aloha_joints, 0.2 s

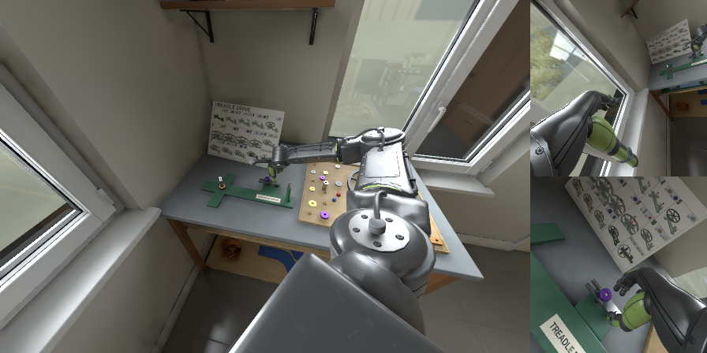R joints 72 80 -96 95 44 -53 79, 456 -540 60, -1 -2 -100, 73 -68 1, 39, tips 15 19 124, 24 74 125, 6 73 125, -10 40 66, -21 39 59. L joints 116 84 -31 130 -54 102 -142, 204 270 500, 24 -11 -97, -86 43 -26, 96, tips 15 12 123, 21 -106 124, 4 -106 125, -13 -107 122, -28 -104 102. Torso joints 401. Base. Head -48 42. Camera 74 -63 617, 50 -55 -67, -74 -67 0
[2.024, 1.473, -0.544, 2.267, -0.940, 1.783, -2.486, 1.00, 0.015, 0.012, 0.123, 0.021, -0.106, 0.124, 0.004, -0.106, 0.125, -0.013, -0.107, 0.122, -0.028, -0.104, 0.102, 1.254, 1.398, -1.679, 1.650, 0.763, -0.932, 1.384, 0.41, 0.015, 0.019, 0.124, 0.024, 0.074, 0.125, 0.006, 0.073, 0.125, -0.010, 0.040, 0.066, -0.021, 0.039, 0.059, 0.401, 0.000, 0.000, 0.000, -0.836, 0.734]

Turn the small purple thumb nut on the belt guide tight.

[2.023, 1.475, -0.544, 2.268, -0.940, 1.782, -2.487, 1.00, 0.015, 0.012, 0.123, 0.021, -0.106, 0.124, 0.004, -0.106, 0.125, -0.013, -0.107, 0.122, -0.028, -0.104, 0.102, 1.327, 1.309, -1.742, 1.564, 0.794, -0.938, 1.379, 0.41, 0.015, 0.019, 0.124, 0.024, 0.074, 0.125, 0.006, 0.074, 0.125, -0.010, 0.041, 0.065, -0.021, 0.039, 0.059, 0.401, 0.000, 0.000, 0.000, -0.836, 0.734]
